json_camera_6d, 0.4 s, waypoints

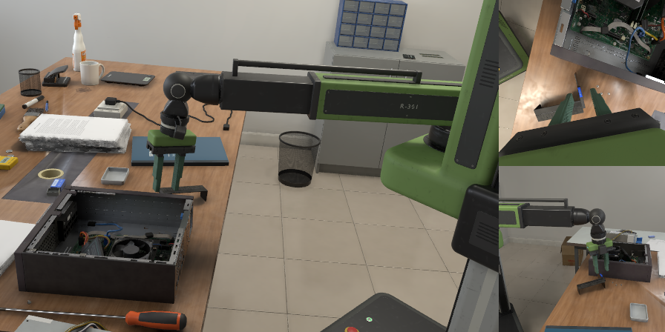R -212 50 1327, -17 92 36, -85 4 -52, 39. Camera 689, 8 -91 -41
{"arm": {"position": [-0.212, 0.050, 1.327], "rotation": [0.496, 0.395, -0.773, -0.851, 0.042, -0.524], "gripper": 0.039}}

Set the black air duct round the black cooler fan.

{"arm": {"position": [-0.214, 0.078, 1.340], "rotation": [0.496, 0.395, -0.773, -0.851, 0.042, -0.524], "gripper": 0.039}}
